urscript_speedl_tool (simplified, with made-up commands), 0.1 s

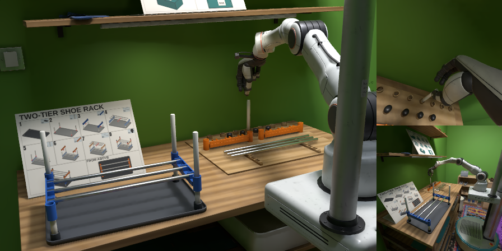R 249 376 1784, -4 98 18, -20 -18 96, 29, tips 21 41 177, 33 92 178, 9 92 178, -14 57 94, -31 55 84. Base. Camera 602, -1 29 96, 100 4 0

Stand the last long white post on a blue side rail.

speedl(in_tool([-0.070, 0.031, 0.086, -0.02, -0.01, 0.06]), a=5)
rq_move(202)
set_thumb([0.000, 0.000, 0.000])
set_index([0.000, 0.000, 0.000])
set_middle([0.000, 0.000, 0.000])
set_ring([0.000, 0.000, 0.000])
set_little([0.000, 0.000, 0.000])
set_base([0.000, 0.000, 0.00])
